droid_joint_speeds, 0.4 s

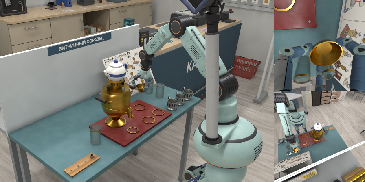R joints 10 35 94 -3 34 25, 541 -112 74, 14 -8 -99, 84 -52 16, 73, tips 0 -26 146, 46 26 147, -48 27 147. Torso joints 239. Base. Camera -483 1225 879, 56 -70 -44, -77 -64 3

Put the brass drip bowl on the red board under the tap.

[0.01, -0.35, -0.11, 0.03, 0.46, -0.05, 0.59, 0.000, -0.003, 0.002, 0.000, 0.000, 0.000, 0.001, 0.002, 0.001, 0.000, 0.000, 0.000, 0.000]
